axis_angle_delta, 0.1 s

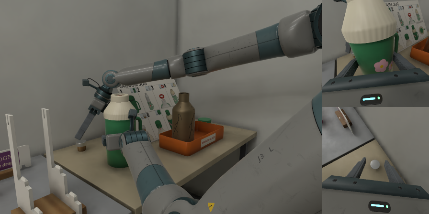R 901 -285 77, 47 25 -84, 46 -89 -1, 70. L 704 -258 91, 59 -77 -24, -80 -61 0, 109. Camera 295 502 387, 31 -93 -21, -95 -31 0

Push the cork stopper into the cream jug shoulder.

right position: 0.4 0.0 -2.6; rotation: -0.70 0.35 -0.62 0.8; gripper: 5.8
left position: 0.0 0.0 0.0; rotation: 0.58 0.80 -0.15 0.1; gripper: 9.9
